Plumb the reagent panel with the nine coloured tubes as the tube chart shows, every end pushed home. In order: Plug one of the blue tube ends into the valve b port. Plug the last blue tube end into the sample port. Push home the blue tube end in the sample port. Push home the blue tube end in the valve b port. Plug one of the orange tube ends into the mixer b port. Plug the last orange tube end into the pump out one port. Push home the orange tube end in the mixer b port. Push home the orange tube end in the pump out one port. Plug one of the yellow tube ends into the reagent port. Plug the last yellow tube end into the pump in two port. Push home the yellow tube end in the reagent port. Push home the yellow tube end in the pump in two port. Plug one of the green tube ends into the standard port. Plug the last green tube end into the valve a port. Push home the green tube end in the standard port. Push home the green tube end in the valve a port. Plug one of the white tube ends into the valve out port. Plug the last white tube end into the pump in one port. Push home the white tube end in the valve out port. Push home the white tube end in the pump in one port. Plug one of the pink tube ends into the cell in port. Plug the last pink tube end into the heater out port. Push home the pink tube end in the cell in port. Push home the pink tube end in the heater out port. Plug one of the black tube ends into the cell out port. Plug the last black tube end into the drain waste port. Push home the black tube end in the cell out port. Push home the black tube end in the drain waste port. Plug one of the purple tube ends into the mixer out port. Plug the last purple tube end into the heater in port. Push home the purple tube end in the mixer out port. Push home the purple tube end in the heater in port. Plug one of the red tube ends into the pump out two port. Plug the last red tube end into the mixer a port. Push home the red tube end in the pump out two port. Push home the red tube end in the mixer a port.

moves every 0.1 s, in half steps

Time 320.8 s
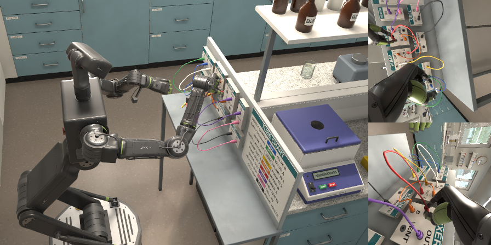C541 R567771623574564521471502596002t515535624i516558625m507545563r490543556l478541551e516778534 L503802664530560575407500537011t515472625i515435625m507456574r490460566l478461560e432820681

L495508506
hold
hold
hold
hold
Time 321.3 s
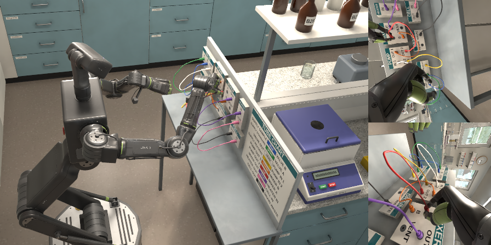C541 R568771623574564521471502596002t515535624i516558625m507545563r490543556l478541551e516778534 L503803664529560575407500536011t515472625i515435625m507456574r490460566l478461560e431820681

R508498497502500496500
R518500498503500493500
R517500496502500496500
R511498498
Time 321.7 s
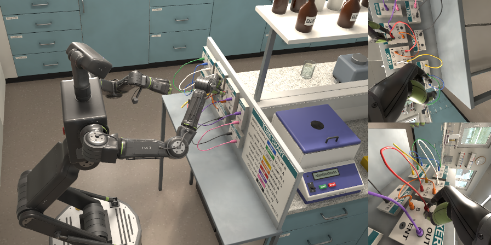C541 R570771623576562522471501596002t515535624i516558625m507545563r490543556l478541551e516778533 L503803664529560575407500536011t515472625i515435625m507456574r490460566l478461560e431820681

R507496500
R504496499
R505498497502500499500
hold
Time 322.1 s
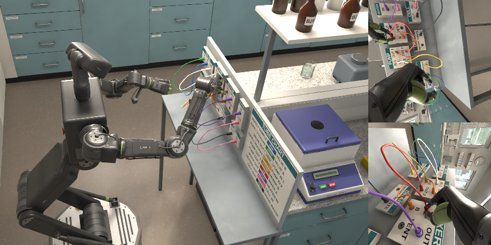C541 R571771623576561523470501596001t516535624i516558625m507545563r490543556l478541551e516778534 L503803664529560575407500536011t515472625i515435625m507456574r490460566l478461560e431820681

hold
hold
hold
R508498497500500500500t501516494i503484494m500500501
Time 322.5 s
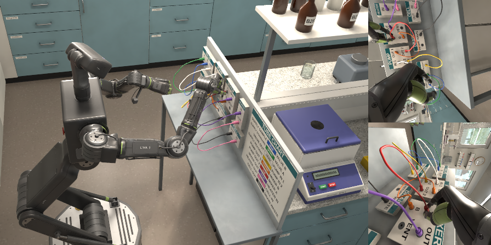C541 R571771623575561523470501595001t516535624i516558625m507545563r490543556l478541551e516778534 L503803664529560575407500536011t515472625i515435625m507456574r490460566l478461560e432820681

R511498498500498500500t502526489i505474488r500500501l500500501
R512500497t503533483i507467482
R515500497
R517502496500498500500i507466481r500501499l500500499
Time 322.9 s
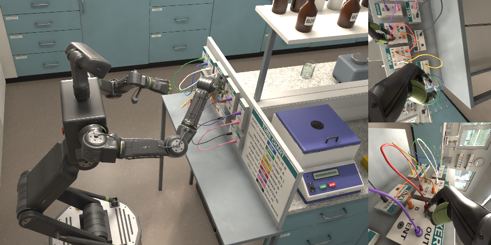C541 R572771624575562524469501595000t517537623i516558625m507545563r490543557l478541552e516777535 L503802664529560575407500536011t515472625i515435625m507456574r490460566l478461560e432820681

R518502495t502531484m500500499
Rt502531485 L502498499
R515504494501500497500
hold
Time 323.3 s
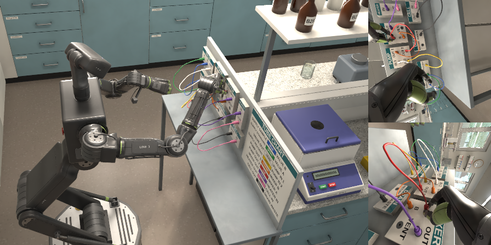C541 R573771624575561526467500594000t518538623i516558625m507545563r490543556l478541551e516777535 L503802664529560575407500536011t515472625i515435625m507456574r490460566l478461560e432820681

hold
R509502496t500524489i505473487
R502498496500500500500t500508497i502490497
R501498497t500499500i500501500
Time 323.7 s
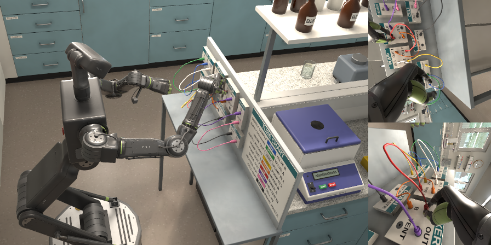C541 R572771624575561526467500594000t518537623i516559625m507545563r490543556l478541551e516777534 L503802664529560575407500536011t515472625i515435625m507456574r490460566l478461560e432820681

R498500497501502497500t500497500i499503500
R490502492504504485500t500496500i499504500
R479504490508504473500
R473506489511504466500m500500501
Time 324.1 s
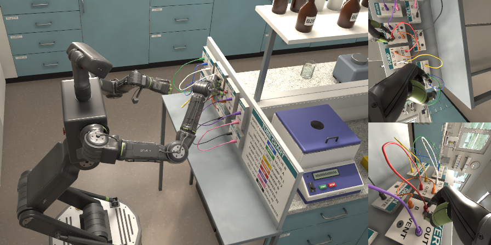C541 R570771623583550526469501595006t518533623i515563626m507545562r490543556l478541551e516782531 L503803664529560575407500536011t515472625i515435625m507456574r490460566l478461560e432820681

R470506489512504465500t498498501m500500502r500500503l500499501
R472508490512504465500m500499507r500498506l501498505
R475506493510504469500t497498501m499499505r500496506l501499504
R487504495506502481500m499499508r500498505l501499506
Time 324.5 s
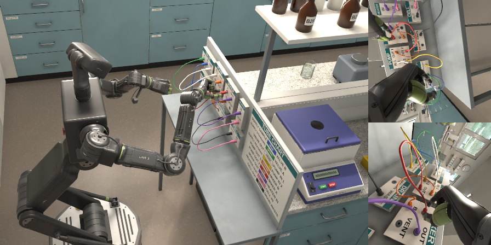C541 R565772621593527527472501596008t516531624i515564626m507544568r490540562l478540555e514793524 L503803664529560575407500536011t515472625i515435625m507456574r490460566l478461560e431820681

Rr500501503
Rm500500505r500501503l501499504
Rr500500502l500500502
hold
Rt500505500i501494500m500500501r500499501l500500501
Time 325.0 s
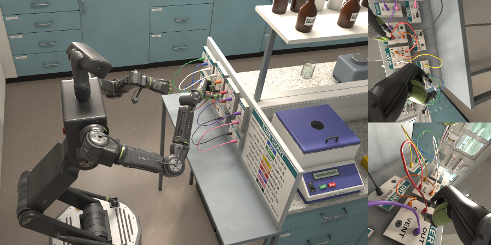C541 R566772621593525527472501596008t515530625i515564626m506543574r490541565l478539559e513795524 L503803664529560575407500536011t515472625i515435625m507456574r490460566l478461560e431820681

R502500499
R504504499500502500500t500505500i501494500
Rt500503499i500496499
Rt500507498i501492498m500500498r500500499l501500498
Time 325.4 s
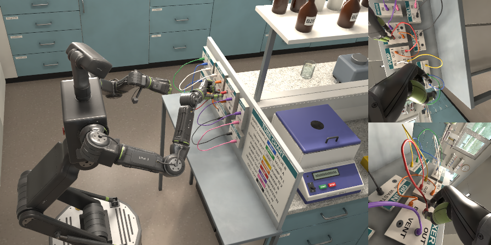C541 R566773622593526526473501596000t516535624i516557626m506543574r490540566l478539560e513795524 L503803664529560575407500536011t515472625i515435625m507456574r490460566l478461560e431820681

R499498498t500501500i499500500m500501500r500500501l501500500
Rm500500501
R504494499t500501500i500497499m500500501r500500501
R510492500t500506498i501492497m500500498r500500498l500501498
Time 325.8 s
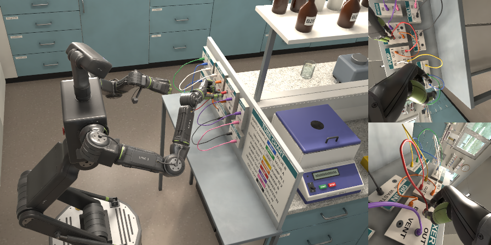C541 R567773622593526526473501596000t515537624i516556626m506544574r490540566l479539560e513795524 L503803664529560575407500536011t515472625i515435625m507456574r490460566l478461560e431820681

R513494501m500500497r500500497l500500497
R514498500t500504499i501495499m500500497r500500497
R515500497t500505499m500500497r500500497l500500498
Rt500506498i501494498m500500497r500500497l500500498
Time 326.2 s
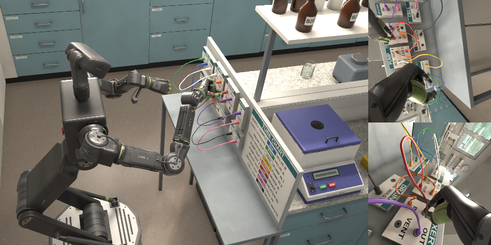C541 R567772622593526527472501596000t516536624i517553625m506544571r490540563l479539557e513794525 L503802664529560575407500536011t515472625i515435625m507456574r490460566l478461560e431820681

Rt500507498m500500497r500500497l501501498
Rt499505499i500496499m500500497l500501498
Rt499504499i500498500r500501498
Rm500500499
